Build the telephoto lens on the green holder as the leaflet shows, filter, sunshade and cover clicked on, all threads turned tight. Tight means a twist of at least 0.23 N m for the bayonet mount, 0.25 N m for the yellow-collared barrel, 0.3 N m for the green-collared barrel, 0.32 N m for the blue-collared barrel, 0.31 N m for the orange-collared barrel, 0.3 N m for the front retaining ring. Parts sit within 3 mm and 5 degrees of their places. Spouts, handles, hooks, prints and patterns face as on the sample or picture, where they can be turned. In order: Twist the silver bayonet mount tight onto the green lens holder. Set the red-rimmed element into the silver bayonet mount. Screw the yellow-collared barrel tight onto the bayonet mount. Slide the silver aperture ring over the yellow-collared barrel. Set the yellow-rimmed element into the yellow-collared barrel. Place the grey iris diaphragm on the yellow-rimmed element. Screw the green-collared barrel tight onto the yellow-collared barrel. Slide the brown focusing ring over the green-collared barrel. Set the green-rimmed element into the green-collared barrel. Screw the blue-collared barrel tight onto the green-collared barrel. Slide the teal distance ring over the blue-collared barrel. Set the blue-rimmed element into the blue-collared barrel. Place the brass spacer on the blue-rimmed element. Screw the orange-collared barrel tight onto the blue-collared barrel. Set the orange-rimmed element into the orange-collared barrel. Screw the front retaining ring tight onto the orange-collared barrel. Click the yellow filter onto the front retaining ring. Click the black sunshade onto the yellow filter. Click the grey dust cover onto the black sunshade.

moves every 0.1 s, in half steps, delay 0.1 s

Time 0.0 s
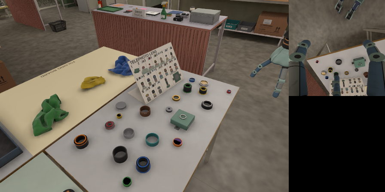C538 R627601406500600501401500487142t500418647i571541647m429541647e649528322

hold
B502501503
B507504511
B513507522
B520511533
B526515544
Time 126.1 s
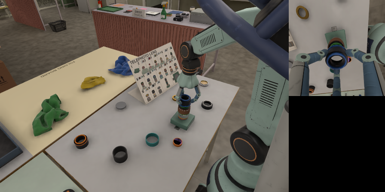C538 R544633421500600500524500403050t500467646i528517646m471517646e579527354

R500500500503498499500
hold
hold
R500502500
R500506500
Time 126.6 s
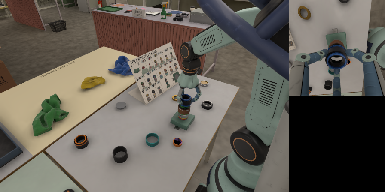C538 R544633422500600501527501404050t500467646i529516646m471517646e579527355

R500508500
R500510500
R500510500
R500508500
R500508500
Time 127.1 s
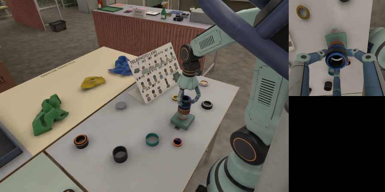C538 R544636422500600501527501404050t500467646i529516646m471517646e578527356

R500508500
R500508500
R500508500
R500508500
R500500500
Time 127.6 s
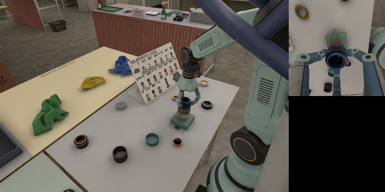C538 R544638422500600501527501404050t500467646i529516645m471517646e578527357

hold
hold
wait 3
R500500500500508500500
R500500500500544500500
R500500500500582500500i477488490
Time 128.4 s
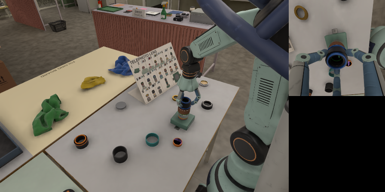C538 R544638422500600501520501402050t500467646i529516646m472517646e578527357

R500500500500598500500
R500500500500602500500
R500500500500604500500
R500500500500602500500
R500500500500602500500
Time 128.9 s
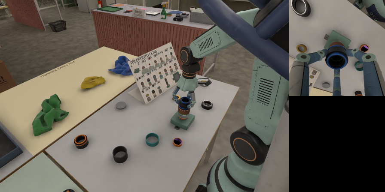C538 R545638422500600501433501425050t500467646i529517646m471517646e578527357

R500500500499604502500
R500500500499604502500
R500500500498602499500
R500500500498602499500
R500500500500602500500
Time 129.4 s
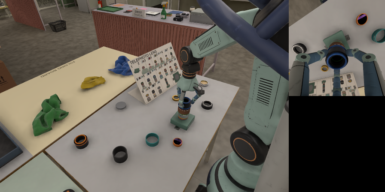C538 R544638422500600501401500514050t500467646i529517646m471517646e577527357

R500500500500602500500
R500500500500604500500
R500500500500604500500
R500500500500604500500
R500500500500602500500
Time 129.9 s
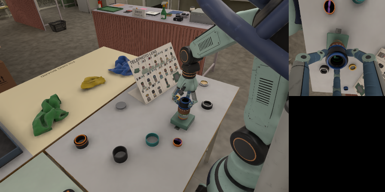C538 R544638422500600501465500594050t500467646i529517646m471517646e577527357

R500500500500604500500
R500500500500602500500
R500500500502602501500
R500500500502604501500
R500500500500604500500
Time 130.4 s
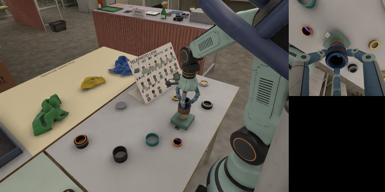C538 R544638422500600501558499581050t500467646i529517646m471517646e577527357

R500500500500602500500
R500500500500602500500
R500500500500602500500
R500500500500604500500
R500500500500604500500
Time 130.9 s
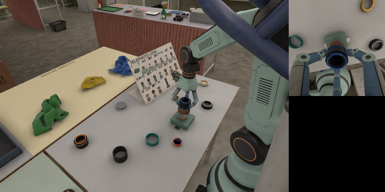C538 R545638422500600500600500497050t500467646i529517646m471517646e577527357

R500500500500602500500
R500500500500602500500
R500500500501596498500
R500500500501560498500
R500500500500520500500
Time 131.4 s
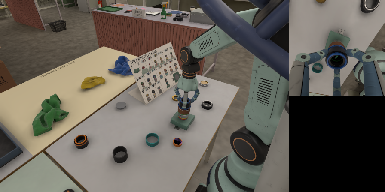C538 R545638422500600501567500425050t500467646i529517646m471517646e577527357

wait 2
Rt500509498i488493496m512493496
Rt500501500i499500500m501500500
Rt500498500i502501500m498501500
R500502500500496500500t500496500i503502500m497502500
R500502500500476500500t500496500i503502500m497502500
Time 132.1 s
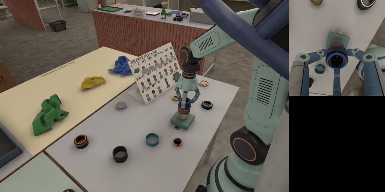C538 R545638422500600501565501424056t500464646i531518646m469518646e577527357

R500500500500452500500
R500500500500426500500t500498500i502501500m498501500
R500500500500402500500t500498500i502501500m498501500
R500500500500394500500
R500500500500390500500i502501501
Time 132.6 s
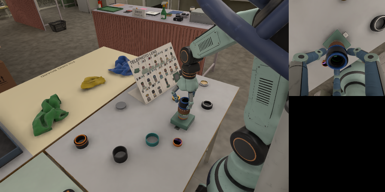C538 R545638422500600501599500488063t500460646i534520646m466520646e577527357

R500500500500392500500
R500500500500392500500m499500501
R500500500500392500500
R500500500500390500500
R500500500500392500500
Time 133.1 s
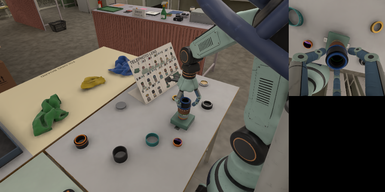C538 R544638422500600501561499579065t500460646i535521647m465520647e577527357

R500500500500392500500
R500500500500390500500
R500500500500390500500
R500500500500392500500
R500500500500392500500
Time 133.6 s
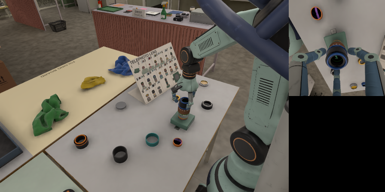C538 R544638422500600501473499596065t500460646i535521647m465520647e578527357

R500500500500390500500
R500500500500392500500
R500500500501390498500
R500500500501396498500t500505501i495497500m505497500
R500500500500422500500t500510501i491495500
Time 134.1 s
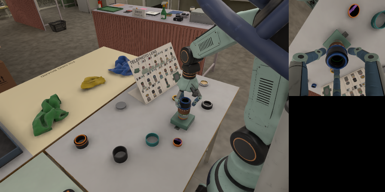C538 R544638422500600501402500517063t500461646i535520647m466520647e578527357

R500500500500452500500t500504501i495497500m505497500
R500500500500478500500t500505500i495497500m505497500
R499500502500494500500t500505498i495496498m506497498
Rt500514496i486491495m515492495
R500500500t500520493i477486490m523487490
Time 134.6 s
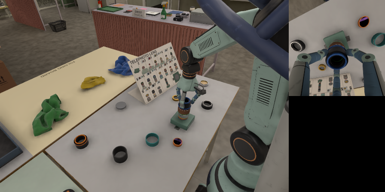C538 R545638422500600501400500495051t500467647i529517647m471517647e577527357

R500500500500506500500t500522492i475485488m524486489
R500500500500544500500
R500500500500586500500
R498500499500604500500
R500498500500606500500
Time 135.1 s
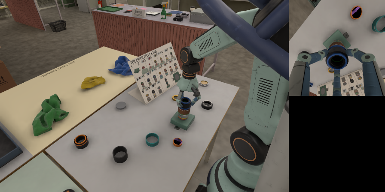C538 R545638422500600501411500546050t500468647i529516646m472517646e577527357

R500498500500608500500
R500500500500608500500
R500500500500608500500
R500498500500610500500
R500498500500608500500
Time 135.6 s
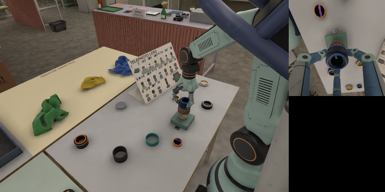C538 R545639422500600501483499599050t500468647i529516646m472517646e577527357

R500500500502608501500
R500500500502608501500
R500498500500608500500m522485489
R500498500500606500500
R500500500500606500500
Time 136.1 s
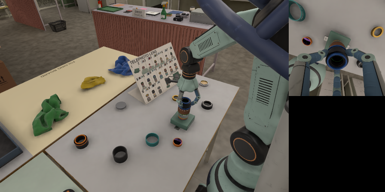C538 R544639422500600501581500558049t500468647i529516646m472517646e577527357

R500500500500608500500
R500498500500608500500
R500498500500608500500
R500500500500608500500
R500500500500608500500
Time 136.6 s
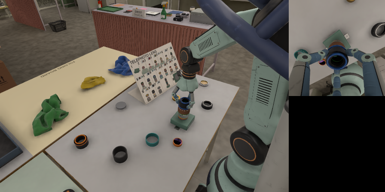C538 R544639422500600501592501461049t500468647i529516646m472517646e577527358

R500498500500600500500
R500498500500562500500
R500500500500520500500
Rm522484490
hold
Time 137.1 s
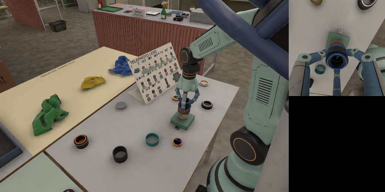C538 R544639422500600501564501423049t500468647i529516646m472516646e577527357

Rt500516494i481489492m517488493
Rt500505498i493496498m506496498
Rt500499500i501500500m499501500
Rt500497500i503501500m498502500
R500500500500496500500t500495500i504502500m496502500
R500500500500478500500t500493500i506504500m494503500
R500500500500454500500t500495500i504503500m495502500
R500500500500426500500m498501500
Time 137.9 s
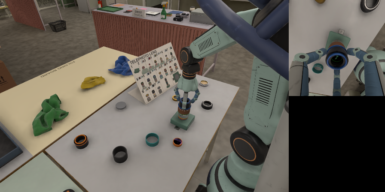C538 R544639422500600501576501435064t500460647i535520647m465520646e577527358

R500500500500402500500
R500500500500394500500
R500500500500394500500
R500500500500394500500
R500500500500392500500
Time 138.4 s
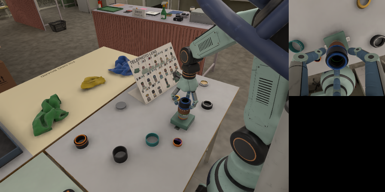C538 R544639422500600501599500517065t500459647i535521647m465520646e577527358

R500500500500392500500
R500500500500392500500
R500500500500392500500
R500500500500392500500
R500500500500392500500
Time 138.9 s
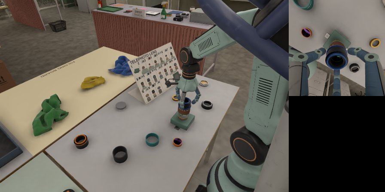C538 R544639422500600501526499596065t500459647i535521647m465520646e577527357

R500500500500392500500
R500500500500392500500
R500500500500394500500
R500500500500392500500
R500500500500392500500
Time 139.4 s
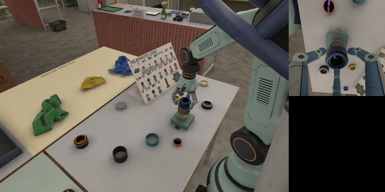C538 R544639422500600501431499573065t500459647i535521647m465520646e577527357

R500500500500392500500
R500500500500398500500t500506500i495497500m505497500
R500500500501424498500t500502500i497498500m503499500
R500500500501452498500t500509498i489493497m511494497
R500500500500476500500t500505500i496497500m504498500
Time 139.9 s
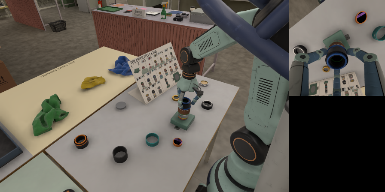C538 R544639422500600501400500502056t500463646i531518646m469518646e577527357

Ri497498500m503498500
Rt500503499i495497499m505497499
Rt500511497i485491495m515492495
R500500500500508500500t500518493i476486489m524487489
R500500500500544500500t500518493i476486489
R500500500500584500500
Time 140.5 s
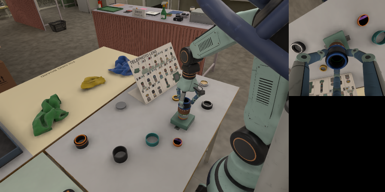C538 R544639422500600501400500506049t500467646i528516646m472517646e577527357

R500500500500604500500m522487490
R500498500500608500500t500517494
R500498500500608500500m522486490
R500500500499606502500
R500500500499606502500
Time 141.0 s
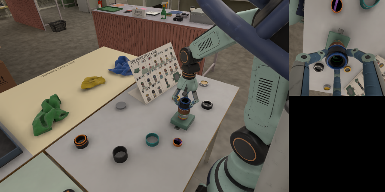C538 R544639422500600501440499580049t500467646i528516646m473517645e577527358

R500498500500608500500
R500498500500606500500
R500500500500606500500
R500500500500606500500
R498498499500608500500
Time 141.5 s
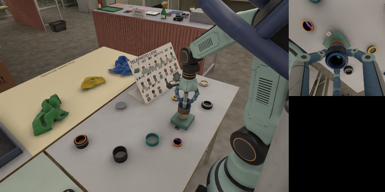C538 R545639422500600501545499589049t500467646i528516646m472517645e577527358

R498498499500608500500
R500500500500606500500
R500500500502598501500
R500498500502588501500
R500498500500576500500
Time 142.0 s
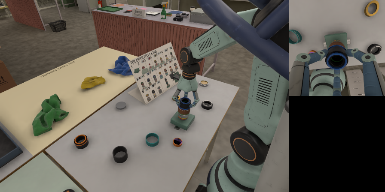C538 R545639422500600501598500521049t500467646i528516646m472517645e577527358

R500500500500564500500
R500500500500554500500
R500498500500544500500
R499498502500536500500i475489489
R499500502500532500500
